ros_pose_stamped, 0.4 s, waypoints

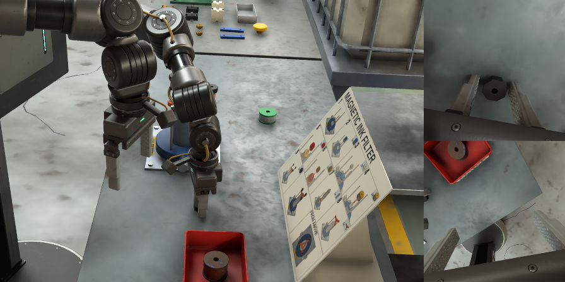R 564 -266 283, 0 0 -100, 0 -100 0, 110. L 602 -1 17, 0 0 -100, -55 83 0, 44. Base. Camera 1039 -1116 947, -30 80 -53, 92 38 5
right_pose: {position: {x: 0.5637, y: -0.2664, z: 0.2828}, orientation: {x: -1.000, y: 0.000, z: 0.001, w: 0.000}}
right_gripper: {position: 0.1100}
left_pose: {position: {x: 0.6025, y: -0.0014, z: 0.0172}, orientation: {x: 0.289, y: -0.957, z: -0.001, w: 0.002}}
left_gripper: {position: 0.0445}
base: {forward: 0.0000, left: 0.0000, turn_left: 0.000}

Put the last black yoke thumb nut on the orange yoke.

right_pose: {position: {x: 0.5633, y: -0.2665, z: 0.2830}, orientation: {x: -1.000, y: 0.000, z: 0.000, w: 0.000}}
left_pose: {position: {x: 0.6028, y: -0.0011, z: 0.0177}, orientation: {x: 0.292, y: -0.957, z: -0.001, w: 0.002}}
left_gripper: {position: 0.0006}
